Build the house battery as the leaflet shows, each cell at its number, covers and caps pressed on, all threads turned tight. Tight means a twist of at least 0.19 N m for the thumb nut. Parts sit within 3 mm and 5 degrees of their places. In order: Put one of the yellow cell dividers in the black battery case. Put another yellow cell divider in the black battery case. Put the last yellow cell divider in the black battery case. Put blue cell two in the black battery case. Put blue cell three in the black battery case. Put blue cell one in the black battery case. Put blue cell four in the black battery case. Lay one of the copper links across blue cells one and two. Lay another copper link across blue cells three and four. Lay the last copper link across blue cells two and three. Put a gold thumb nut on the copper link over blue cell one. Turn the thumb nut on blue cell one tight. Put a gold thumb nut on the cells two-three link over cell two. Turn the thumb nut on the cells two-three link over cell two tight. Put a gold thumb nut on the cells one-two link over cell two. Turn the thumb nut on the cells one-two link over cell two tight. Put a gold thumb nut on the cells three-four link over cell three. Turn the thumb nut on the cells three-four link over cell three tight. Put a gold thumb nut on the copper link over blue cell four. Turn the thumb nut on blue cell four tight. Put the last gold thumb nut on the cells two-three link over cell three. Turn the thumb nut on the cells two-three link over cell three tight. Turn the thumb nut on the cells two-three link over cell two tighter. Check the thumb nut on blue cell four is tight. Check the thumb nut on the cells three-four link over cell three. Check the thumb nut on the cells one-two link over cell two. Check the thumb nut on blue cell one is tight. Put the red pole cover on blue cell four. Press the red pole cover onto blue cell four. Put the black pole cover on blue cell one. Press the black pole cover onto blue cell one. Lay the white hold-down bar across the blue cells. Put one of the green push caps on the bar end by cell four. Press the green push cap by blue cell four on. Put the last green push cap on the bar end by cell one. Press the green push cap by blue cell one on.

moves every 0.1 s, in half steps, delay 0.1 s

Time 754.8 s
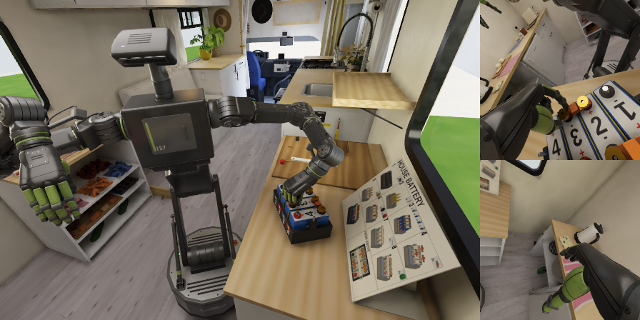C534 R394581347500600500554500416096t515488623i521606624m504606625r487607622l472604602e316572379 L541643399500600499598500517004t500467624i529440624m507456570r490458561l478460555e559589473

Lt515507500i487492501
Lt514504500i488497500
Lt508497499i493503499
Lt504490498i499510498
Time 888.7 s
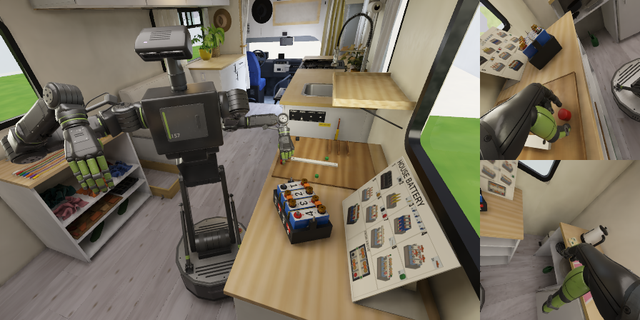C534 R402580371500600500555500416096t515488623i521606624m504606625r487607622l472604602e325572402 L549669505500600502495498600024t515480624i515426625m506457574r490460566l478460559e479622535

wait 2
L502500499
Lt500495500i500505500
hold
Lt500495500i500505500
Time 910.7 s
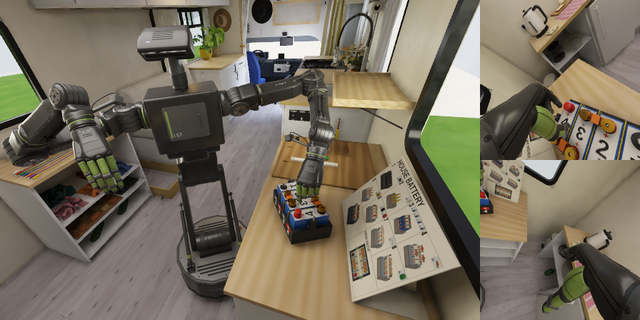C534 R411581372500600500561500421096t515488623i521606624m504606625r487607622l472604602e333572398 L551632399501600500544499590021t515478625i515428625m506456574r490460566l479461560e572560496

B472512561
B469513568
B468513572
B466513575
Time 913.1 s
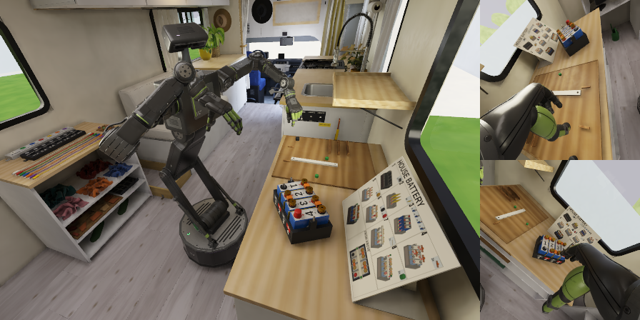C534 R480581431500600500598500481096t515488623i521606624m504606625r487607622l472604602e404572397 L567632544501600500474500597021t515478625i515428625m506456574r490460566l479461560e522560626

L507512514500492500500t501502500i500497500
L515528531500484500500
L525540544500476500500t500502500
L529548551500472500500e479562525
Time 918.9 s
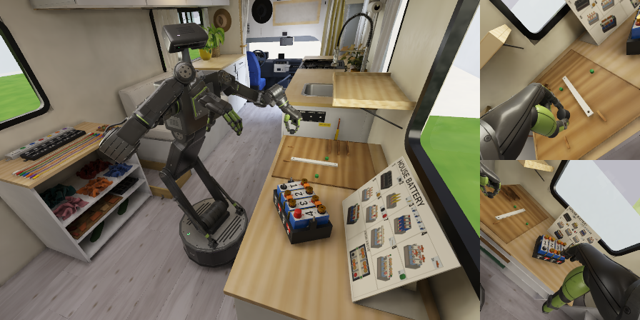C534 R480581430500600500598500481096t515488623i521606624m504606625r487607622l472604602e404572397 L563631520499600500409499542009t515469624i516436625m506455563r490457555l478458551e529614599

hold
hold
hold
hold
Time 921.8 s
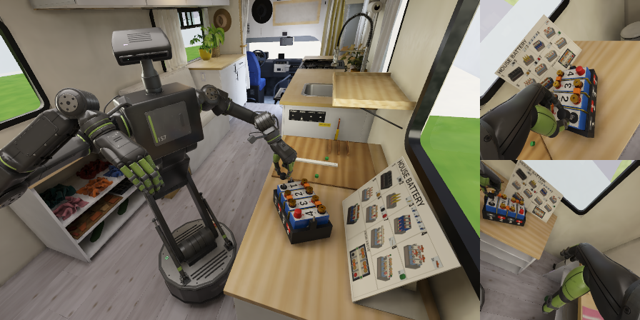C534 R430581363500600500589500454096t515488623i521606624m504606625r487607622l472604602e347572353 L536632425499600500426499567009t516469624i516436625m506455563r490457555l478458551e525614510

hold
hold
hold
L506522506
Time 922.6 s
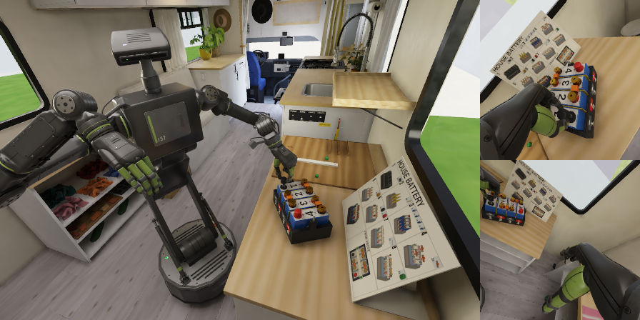C534 R429581362500600500589500454096t515488623i521606624m504606625r487607622l472604602e347572352 L537639425499600501426499567009t516469624i516436625m506455563r490457555l478458551e523616514

L498500501
Lt501483495
hold
hold
hold
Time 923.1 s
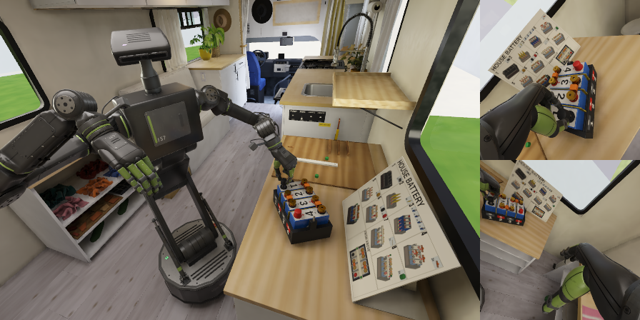C534 R429581362500600500589500454096t515488623i521606624m504606625r487607622l472604602e347572352 L537639425500600501426499567009t516469624i516436625m506455563r490457555l478458551e523616514

hold
L499496503
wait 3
L498498501502500499500
L497500499504498501500
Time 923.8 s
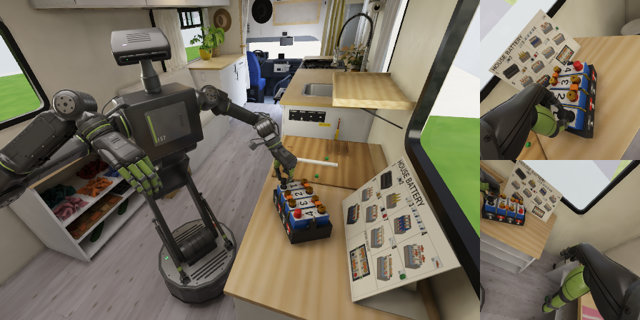C534 R429581362500600500589500454096t515488623i521606624m504606625r487607622l472604602e347572352 L537639425500600501426499567009t516469624i516436625m506455563r490457555l478458551e523616514

L499502498
L500502500
L501502504t500483495
L501504504
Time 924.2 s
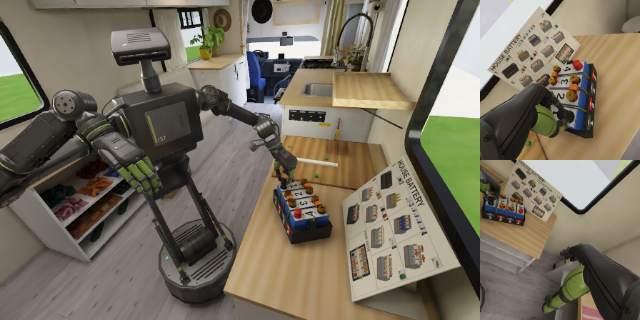C534 R429581362500600500589500454096t515488623i521606624m504606625r487607622l472604602e347572352 L537640425499600503425498566009t516469624i516436625m506455563r490457555l478458551e523616512

L501504502
L500504500
L498506501
L499508503
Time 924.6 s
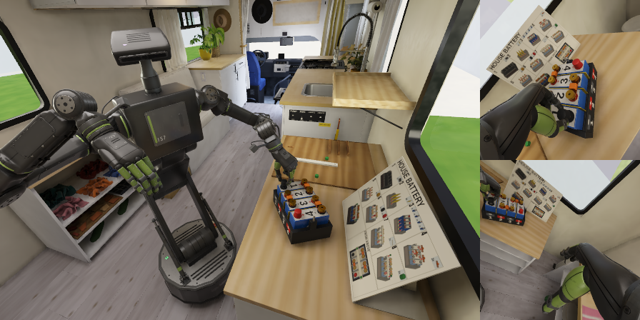C534 R429581362500600500589500454096t515488623i521606624m504606625r487607622l472604602e347572352 L537641425499600503425498566009t515469624i516436625m506455563r490457555l478458551e522617513

L499508503
L499508503
L499508503
hold
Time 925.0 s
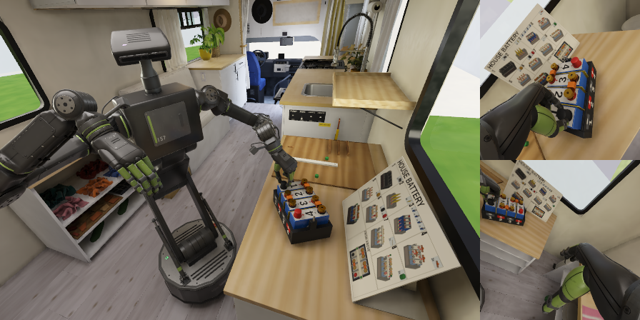C534 R429581362500600500589500454096t515488623i521606624m504606625r487607622l472604602e347572352 L537643425499600503425498566009t515469624i516436625m506455563r490457555l478458551e522617514

hold
Lt501486496i501514496
Lt500494499i500506499
Lt500501500i500499500
Lt500503500i501497500
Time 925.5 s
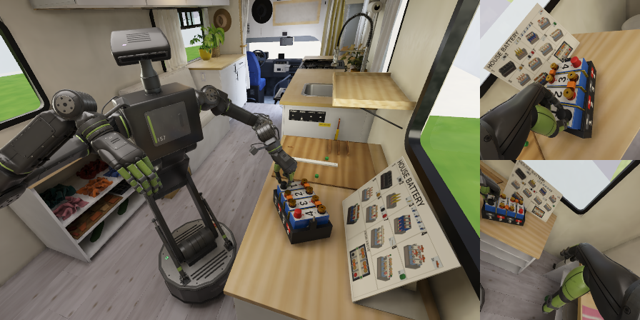C534 R429581362500600500589500454096t515488623i521606624m504606625r487607622l472604602e347572352 L537643425499600503425498566010t515470625i515435626m506455563r490457555l478458551e522617514

Lt500505500i501496500
hold
Lt500504500i500499500m500501503r500501502l500501501
L498498501i499500500m500501507r500504504l501502505
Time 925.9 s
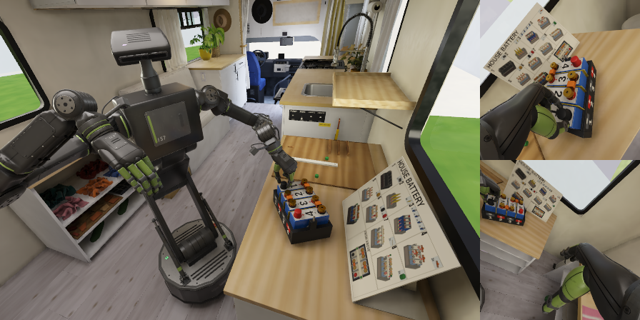C534 R430581362500600500589500454096t515488623i521606624m504606625r487607622l472604602e347572352 L537644425499600503425498566017t515475625i516431626m506455563r490457555l478458551e522617514

Li499500500m500502507r500501505l500501504
Lm500501507r500501503l501502504
Lm500500502r500499504l501501504
L501490502m500500502r500500504l501501504
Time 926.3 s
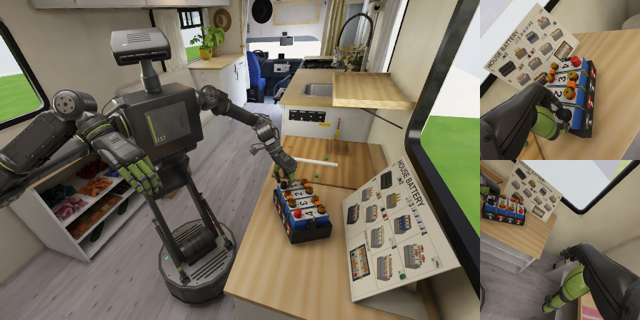C534 R429581362500600500589500454096t515488623i521606624m504606625r487607622l472604602e347572352 L537644425499600503425498566017t515476625i515431626m506457571r490459561l478461555e522617514

L501482502m500500502l500499503
L501476502497500499500r500500502l500500502
L500476500
L500484500497500499500m500499501r500501501
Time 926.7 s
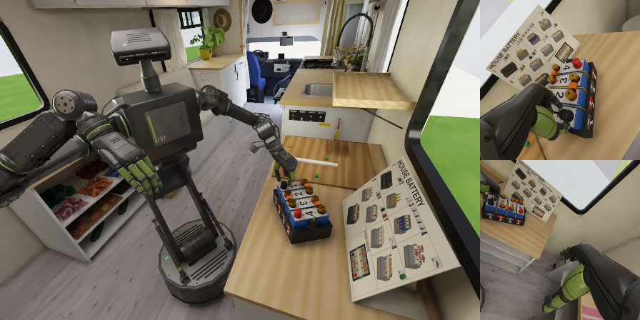C534 R429581362500600500589500454096t515488623i521606624m504606625r487607622l472604602e347572352 L537641425499600502425498566017t515476625i515431626m507457573r490459564l478461559e522617513

L498492501r500501501
hold
L499498503
Lt500496500i500504500
Lt500494500i500506500
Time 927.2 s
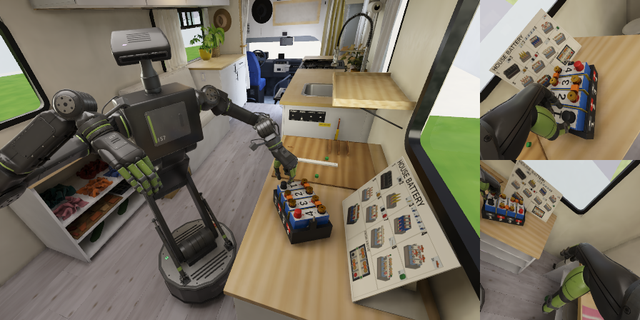C534 R429581362500600500589500454096t515488623i521606624m504606625r487607622l472604602e347572352 L537639425500600501425499566018t515476625i515431626m507456574r490460566l479461560e523616513

Li500506500
L497498503t500495500i500506500
Lt500495500i500506500
Lt500495500i501506500
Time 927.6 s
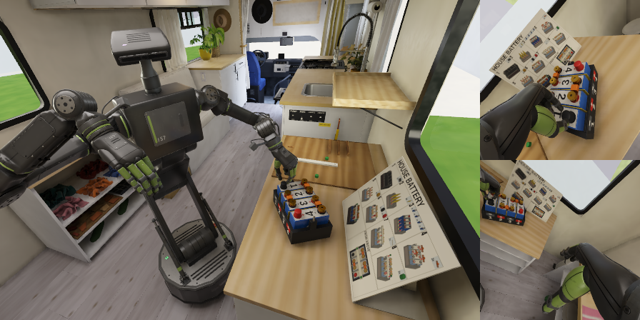C534 R429581362500600500589500454096t515488623i521606624m504606625r487607622l472604602e347572352 L537639425500600501425499566009t515470625i515437626m507456574r490460566l479461560e523616513

Lt500495500i501506500
Lt500495500i501506500
Lt500495500i501506500
Lt500495500i501505499
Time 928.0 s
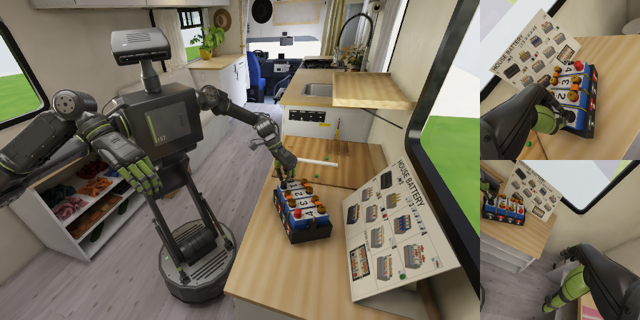C534 R429581362500600500589500454096t515488623i521606624m504606625r487607622l472604602e347572352 L537639425500600501425499566000t515463625i516445626m507456574r490460566l479461560e523616514

Lt500495500
Lt500496498i500505498
Lt502482492i503519492m500500498r500500499l500499498
Lt502483493i503518493m500500497r500500497l501499497
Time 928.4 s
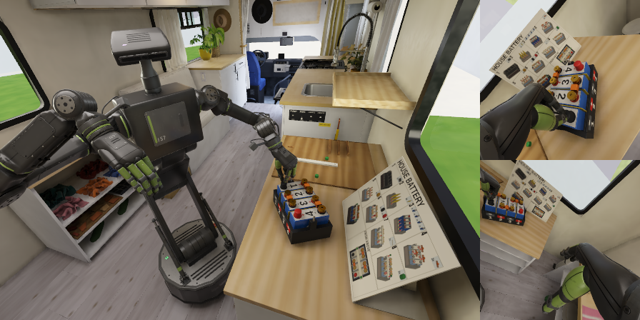C534 R429581362500600500589500454096t515488623i521606624m504606625r487607622l472604602e347572352 L537639425500600501425499566000t515460624i517449625m507456574r490460566l479461560e523616514

Lt501493498i502508498m500500497
Lt501498499i501504499m500500497r500500497l501499497
Li501503499m500500497r500500497
Lt500497499m500500497l500500498
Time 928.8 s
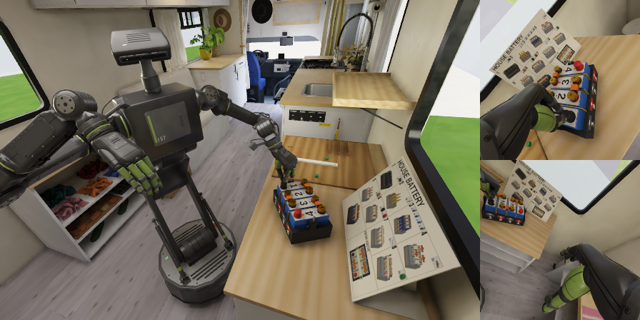C534 R429581362500600500589500454096t515488623i521606624m504606625r487607622l472604602e347572352 L537639425500600501425499566000t515461624i517450625m507456570r490460562l479460556e523616514

Lr500499498l500500499
L499502503i500501499r500499499
L499506503m500500501r500499501l500500501
L499510503i500499500m500500502r500500502
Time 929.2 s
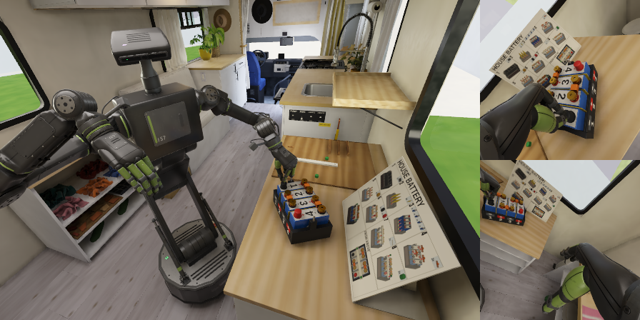C534 R429581362500600500589500454096t515488623i521606624m504606625r487607622l472604602e347572352 L537640425500600501425499566000t515462625i518451625m507456568r490459560l479460554e523616514

L499514503t500492498i500502499m500500503r500500502l500501502
L499520503t502480492i503514493m500500501
L497528503t504470486i505524487m500500499r500500499l501500500
L498534505t509451468i511542465m500500498l500499498
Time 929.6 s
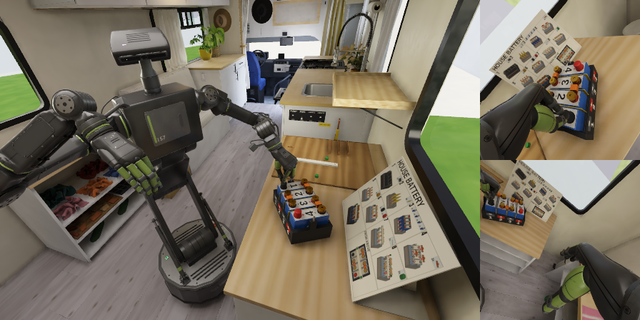C534 R429581362500600500589500454096t515488623i521606624m504606625r487607622l472604602e347572352 L537640424501600499425501566000t514462624i517452625m507456570r490459562l478461556e522617514

L498540507t507455473i509539471m500500497r500500497l501499498
L498542507t507459477i508535476m500500497l500499498
Lt506464482i507530481m500500497r500499498l500499498
L499532504t505469486i505525486
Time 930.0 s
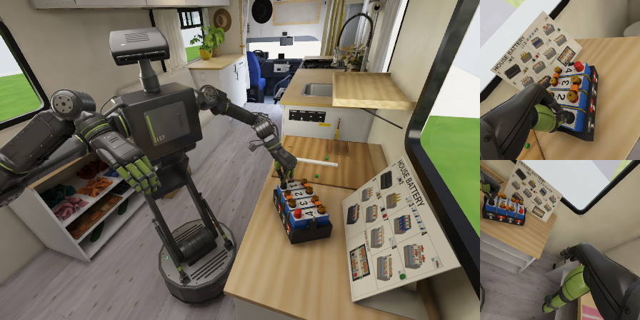C534 R428581363500600500589500454096t515488623i521606624m504606625r487607622l472604602e347572352 L537640425502600498425503566000t513461624i517454624m507456567r490459560l479460554e522617515

L498518505t505473489i504520489m500499500
L498506505t504479492i503515493m500500501r499500501l500501501
L498494505t503497500i499495501m500500503
L498490505t503494499i499498500m500501504r500501504l501501503
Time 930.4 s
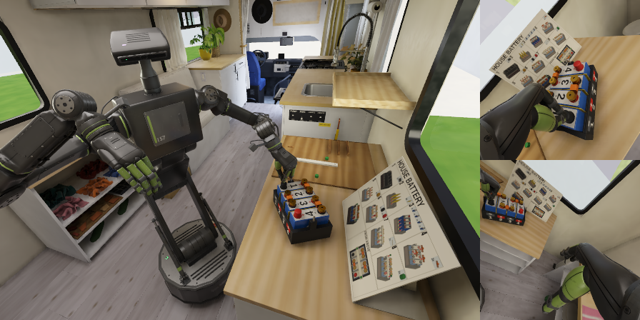C534 R429581362500600500589500454096t515488623i521606624m504606625r487607622l472604602e347572352 L537640425500600500425500566000t512461624i517453624m507456566r490458559l478459553e522617514

Lt503488497i501505498m500500505r500501504l501501504
Lt504480493i503517493m500500502r500501502l501500502
Lt504480492i504519492
Lt504480492i503519492m500500499r500500499l500500499
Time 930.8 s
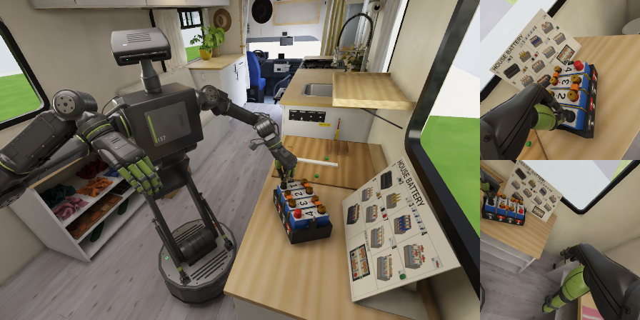C534 R429581362500600500589500454096t515488623i521606624m504606625r487607622l472604602e347572352 L537639425500600501425499566000t513458624i517449625m507456571r490459563l479460557e523616514

L500500500t504487495i502512495
Lt504504499i500496499m500500502r500500502l500500501
L500498500t503517500i497479501m500500504l500501503
Lt502520500i498479500
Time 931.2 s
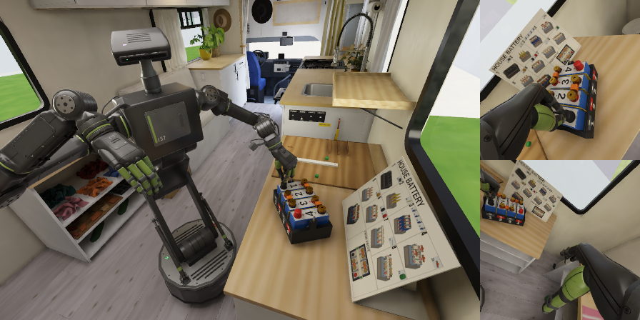C534 R429581362500600500589500454096t515488623i521606624m504606625r487607622l472604602e347572352 L537639425500600501425499566000t513460624i517448625m507456571r490460563l479460557e523616513

Lr500500502l500500502
Lt500508500r500500502
Lt500502500
hold
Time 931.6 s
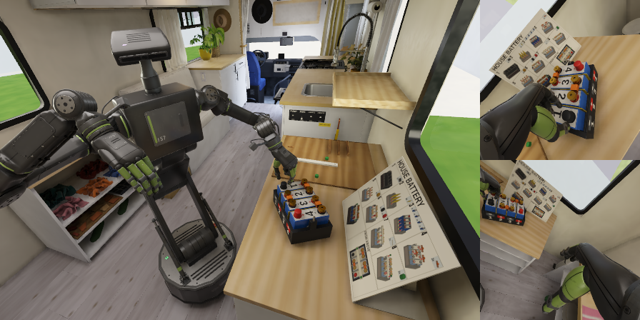C534 R429581362500600500589500454096t515488623i521606624m504606625r487607622l472604602e347572352 L537639425500600501425499566021t515478624i515429625m507456574r490460566l478461559e523616513

L498502501
L498508501
L499516503
L499520503
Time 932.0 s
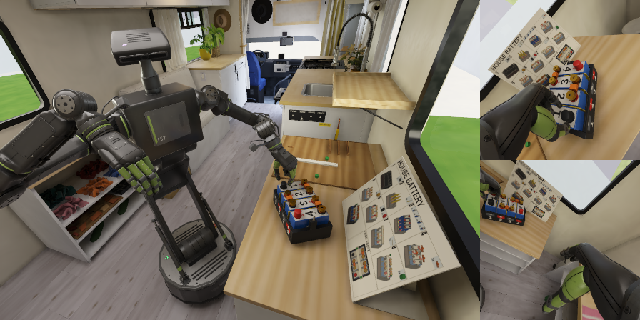C534 R429581362500600500589500454096t515488623i521606624m504606625r487607622l472604602e347572352 L537641425500600501425499566021t515478624i515428625m507456574r490460566l478461560e522617514

L501516502
L501510502
L499504503
hold
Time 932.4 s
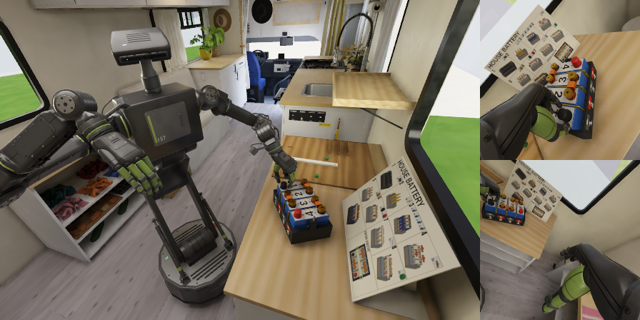C534 R429581362500600500589500454096t515488623i521606624m504606625r487607622l472604602e347572352 L537644425500600501425499566021t515478624i515428625m507456574r490460566l478461560e521618515

hold
Lt501496500i500503500
Lt501495500i500504500
Lt500495500i500504500
Lt500496500i500504500
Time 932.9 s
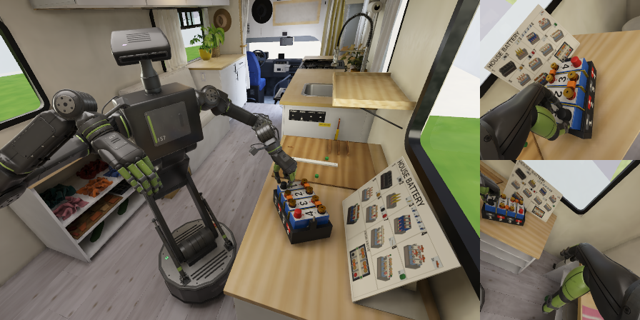C534 R429581362500600500589500454096t515488623i521606624m504606625r487607622l472604602e347572352 L537644425500600501425499566015t515474624i515432625m507456574r490460566l478461560e521618515

Lt500497500i500504500
Lt500497500i500504500
Lt500496500i499500500
Lt500499500i500502500
Lt500492498i501509498m500500499r500500499l501500499
Lt501485496i503517495m500500497r500500497l501500497
Lt502482494i503520493
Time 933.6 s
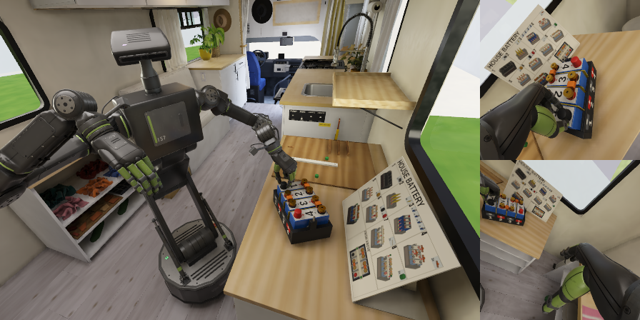C534 R429581362500600500589500454096t515488623i521606624m504606625r487607622l472604602e347572352 L537644425500600501425499566010t515470624i515435626m507456573r490460566l479461559e521618515

Lt502482494m500500497r500500497
Lt502481493i503520493m500500497r500500497l501500498
Lt502481494m500500497l501499498
Lm500500497r500500497l501499498
Lm500500497r500500497l500500498
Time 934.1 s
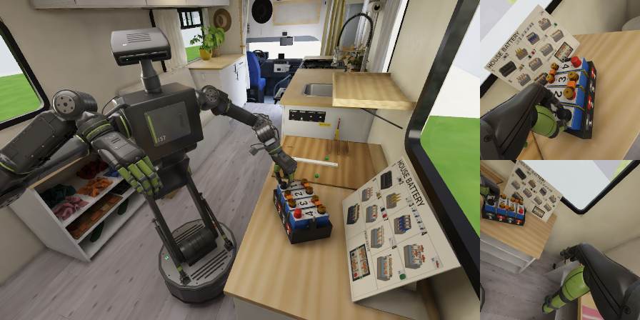C534 R429581362500600500589500454096t515488623i521606624m504606625r487607622l472604602e347572352 L537644425500600501425499566008t515469624i516436625m507456568r490460561l479460555e521618515

hold
L498496501m500500497r500499497l500500498
L498494501
hold
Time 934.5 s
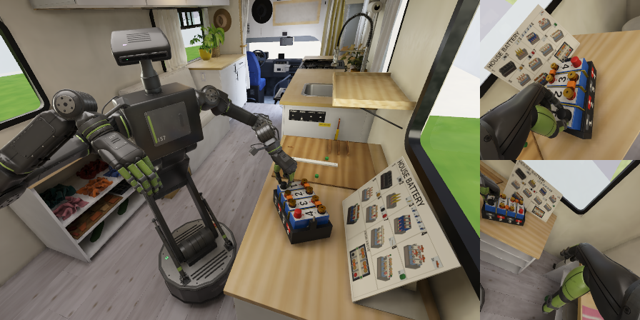C534 R430581362500600500589500454096t515488623i521606624m504606625r487607622l472604602e347572352 L537644425500600501425499566008t515469624i516436625m507456564r490459557l479460552e521618515

L499494503m500499498r499499499l500499499
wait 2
Lt501488497i501512497
Lt500498500i500502500m500500501
Lt500502500i500498500
Lt500504500i501497500
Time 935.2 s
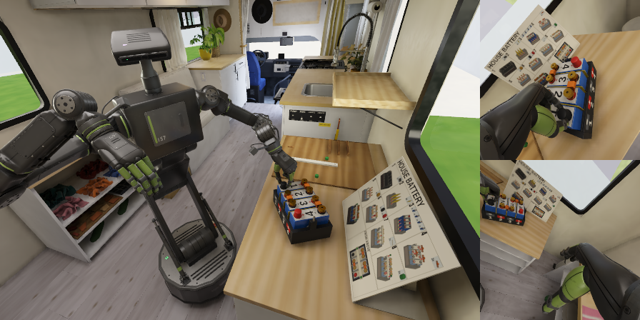C534 R429581362500600500589500454096t515488623i521606624m504606625r487607622l472604602e347572352 L537644425500600501425499566011t515471625i515434626m507455563r490458557l478459552e521618515

Lt500507499i500495499m500501502r500501502l500501501
Lt500506500i500494500m500501505r501502503l500501504
Li499497500m500500506r500501506l500501503
Lm499500506r500500504
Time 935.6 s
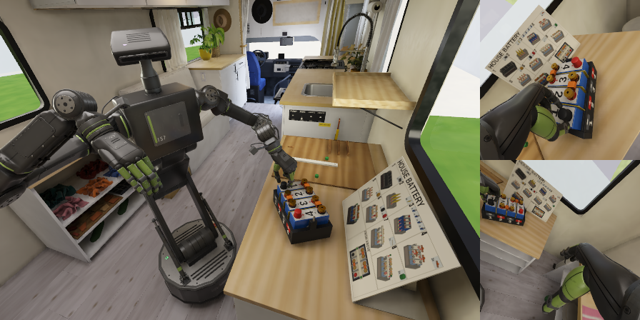C534 R429581362500600500589500454096t515488623i521606624m504606625r487607622l472604602e347572352 L537644425500600501425499566020t515477624i516428625m507456568r490460560l478460555e521618515

L498498501m499500505r500500503l501502503
Lm500500502r500500502
L498496501m500500502r500500502l501501503
L499490503m500500502r500500502
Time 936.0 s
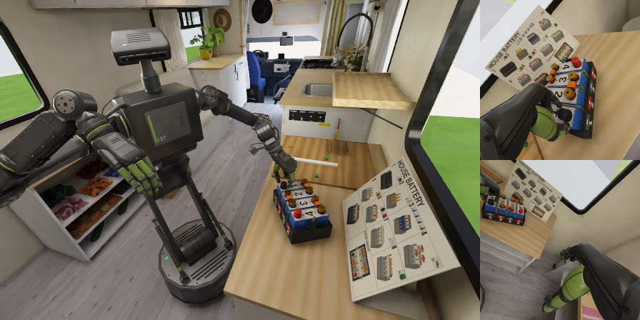C534 R429581362500600500589500454096t515488623i521606624m504606625r487607622l472604602e347572352 L537643425500600501425499566021t515478624i515428625m506456572r490460564l479462557e521618514

L499474503r500500502
L501442502l500499501
L500432500m500500501
L498458501l500499501
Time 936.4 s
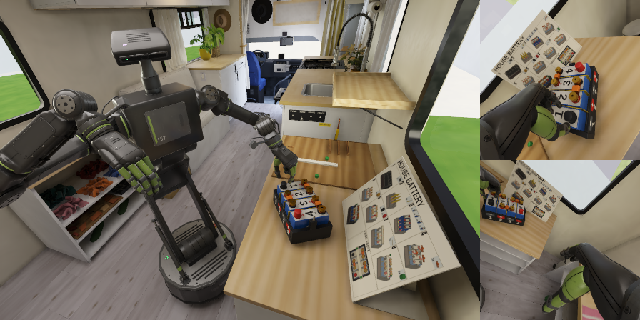C534 R429581362500600500589500454096t515488623i521606624m504606625r487607622l472604602e347572352 L537635425500600501425500566021t515478624i515428625m506456574r490460566l479461559e523616513

Ll500500501
hold
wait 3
Lt500502501i500497501m500500503
Lt500511502i501486502m499497518
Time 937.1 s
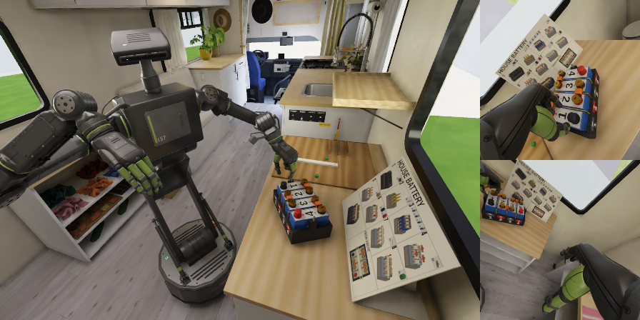C534 R429581362500600500589500454096t515488623i521606624m504606625r487607622l472604602e347572352 L537632425500600501425499566021t515478625i515428626m506457575r490460566l479461560e524614511

Lt500523501i503476501m498478541
Lt501529498i506476499m498455546
Lt501523497i505481497m499447530
Li506489497m502458510
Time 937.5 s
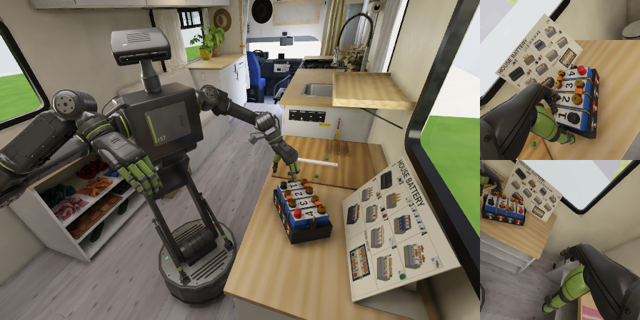C534 R429581362500600500589500454096t515488623i521606624m504606625r487607622l472604602e347572352 L537632425500600501425499566084t515507624i520400626m504417625r490460566l479461560e524614511

Lm502477500
hold
L499496503t500498501i501501500m501504500
L507484512500492500500t500486501i500509500m500513500
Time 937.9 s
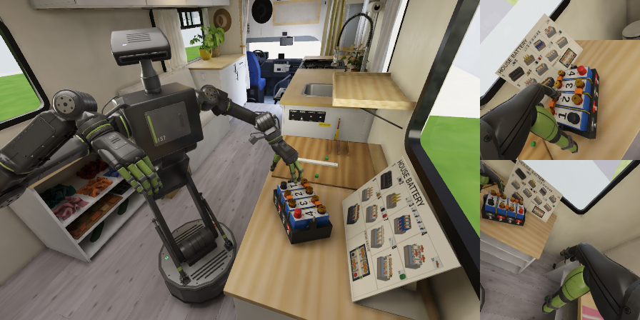C534 R429581362500600500589500454096t515488623i521606624m504606625r487607622l472604602e347572352 L537632425500600501425499566096t515512623i524399626m506394625r490460566l479461560e524614511

L516470526500482500500t500489501
L526456537500474500500t500488500i500506499m500512500
L532446546500468500500t500490499i500507499m500512500e515472512
L535440551500464500500t499489500i500510500m500512500e521454516
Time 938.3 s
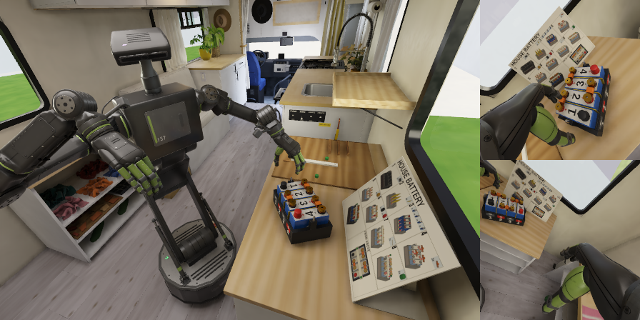C534 R429581362500600500589500454096t515488623i521606624m504606625r487607622l472604602e347572352 L542624432500600501414499552070t516496624i524409626m506412625r490460566l479461560e526610513

L535440551500464500500t499488500i500511500m500512500e525440521
L535440551500464500500t500488500i500511500m500511500e523432522
L535440551500464500500t500490500i500511500m500505500e518434521
L535440549500464500500t500498500i500505500m500504500e514438521
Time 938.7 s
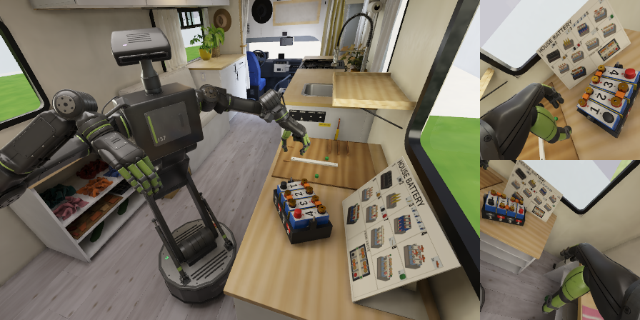C534 R429581362500600500589500454096t515488623i521606624m504606625r487607622l472604602e347572352 L549612442499600500404499529045t515483624i524422626m506425625r490460566l479461560e530600517

L535442549502464499500t500498500i500504500e511442519
L535440551502462499500i500503500m500502500e509442514
L535440551500464500500i500502500e505432519
L535446549500466500500t500495499i500503499m500503499l500500499e500424530
